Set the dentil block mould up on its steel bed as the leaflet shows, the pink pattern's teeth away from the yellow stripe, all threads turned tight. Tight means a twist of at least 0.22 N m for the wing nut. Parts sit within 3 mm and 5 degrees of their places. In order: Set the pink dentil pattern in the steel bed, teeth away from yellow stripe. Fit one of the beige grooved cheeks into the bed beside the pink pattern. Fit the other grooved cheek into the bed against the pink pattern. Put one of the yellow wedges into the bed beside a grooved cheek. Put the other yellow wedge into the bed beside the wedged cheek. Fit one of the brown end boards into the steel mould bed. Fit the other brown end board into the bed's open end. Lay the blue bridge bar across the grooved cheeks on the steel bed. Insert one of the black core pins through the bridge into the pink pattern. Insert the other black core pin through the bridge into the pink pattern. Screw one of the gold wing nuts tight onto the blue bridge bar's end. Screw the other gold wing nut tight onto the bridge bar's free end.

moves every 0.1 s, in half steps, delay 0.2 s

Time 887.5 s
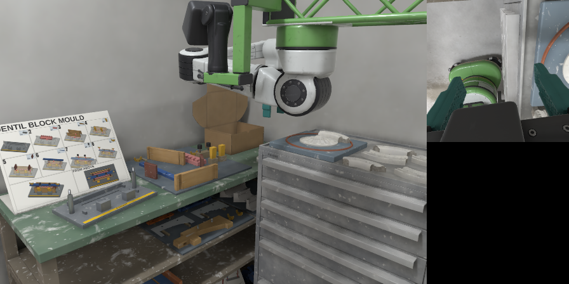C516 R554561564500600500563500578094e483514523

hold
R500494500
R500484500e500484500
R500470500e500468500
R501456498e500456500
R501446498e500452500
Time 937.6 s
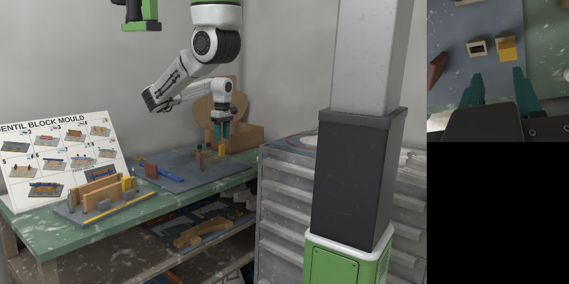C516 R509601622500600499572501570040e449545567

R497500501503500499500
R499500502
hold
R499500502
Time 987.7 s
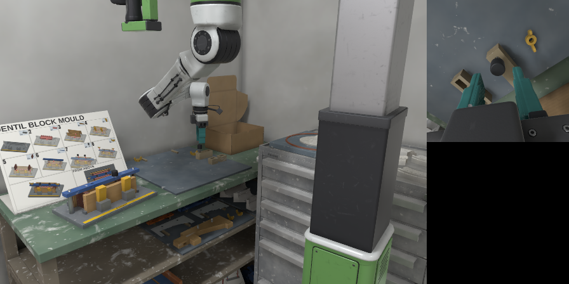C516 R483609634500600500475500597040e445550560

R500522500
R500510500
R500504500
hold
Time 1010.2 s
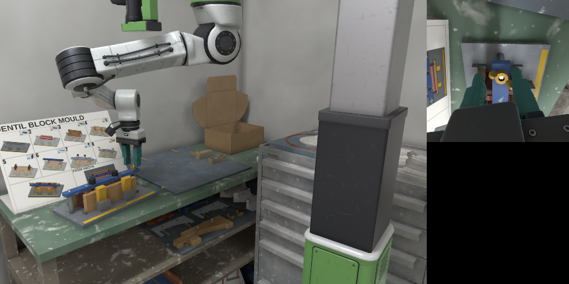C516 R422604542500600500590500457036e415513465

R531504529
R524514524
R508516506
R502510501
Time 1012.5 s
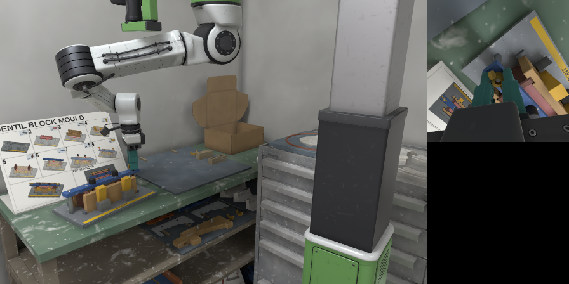C516 R425607544500600500526500403016e414513470

R500498500500550500500e506514492
R500498500500526500500
hold
R500498500500506500500
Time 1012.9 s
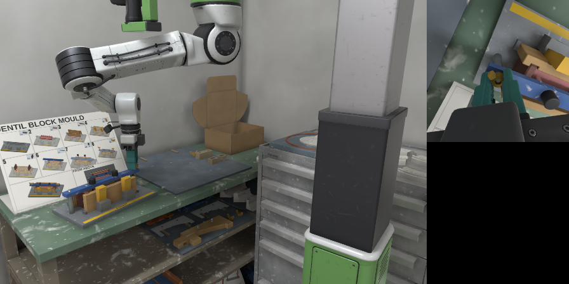C516 R425607544500600500493500400016e414515469

hold
R500498500500506500530
hold
hold
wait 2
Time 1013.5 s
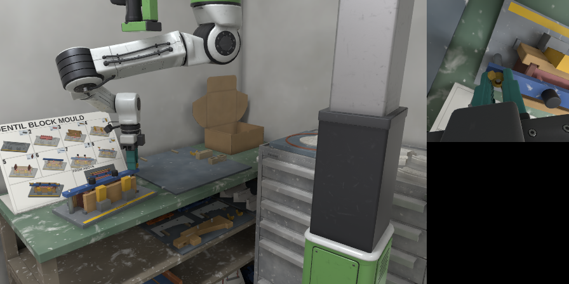C516 R425607544500600500492500400016e414515469

hold
R500500500
hold
R500496500
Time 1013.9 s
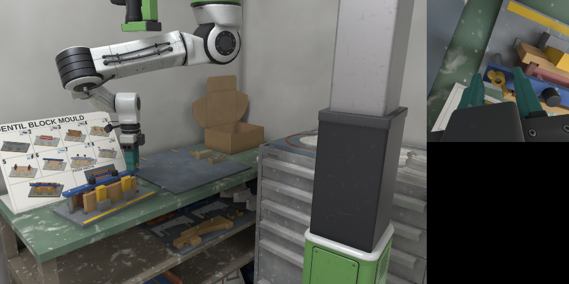C516 R425606544500600500490500400046e414514469

R501474503
R505448509500498500500e501490492
R523450547500492500500e493520525
R542468591500486500500e479540581
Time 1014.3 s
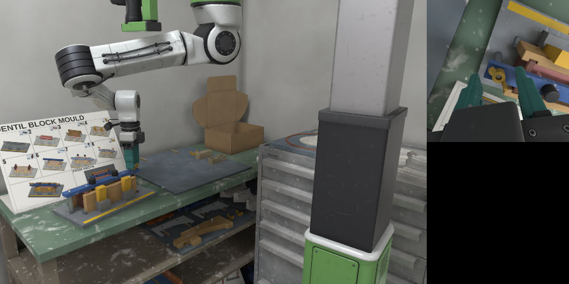C516 R425601545500600500490500400046e414513468

R556486619500484500500e471538623
R558494625500482500500
R558500625500482500500
R558500625500482500500
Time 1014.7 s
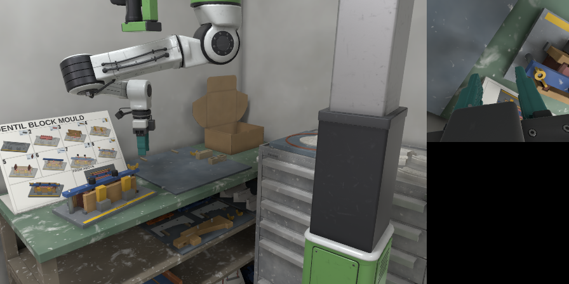C516 R435597566500600500502500400046e409520490

R558500625502482501500
R558500625502482501500e521518639
R558502625502482501500e531512637
R558504625500482500500e539510632
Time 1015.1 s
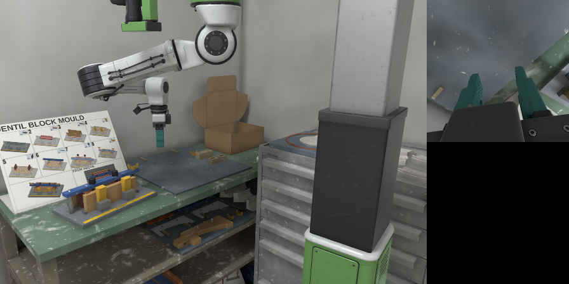C516 R447597593500600500515500401046e411526519

R556508624500482500500
R556512624502482501500
R557520622502482501500
R553528620502482501500
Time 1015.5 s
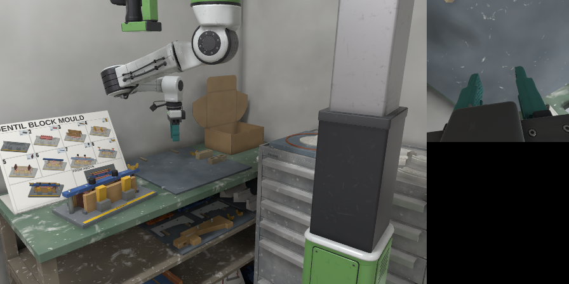C516 R459599619500600499528499404046e422529546

R549542610502484501500e582510596
R542556596502486501500
R527560567504490502500
R512556536504494502500
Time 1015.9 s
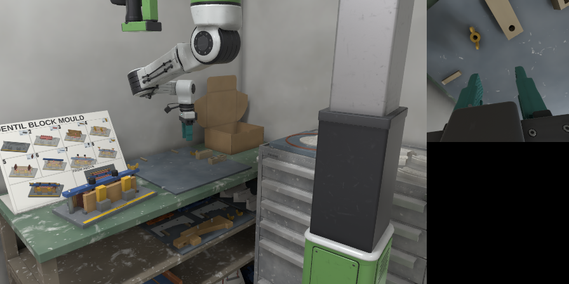C516 R470607641500600499539499408046e439532567

R501536513
R498514504
hold
hold
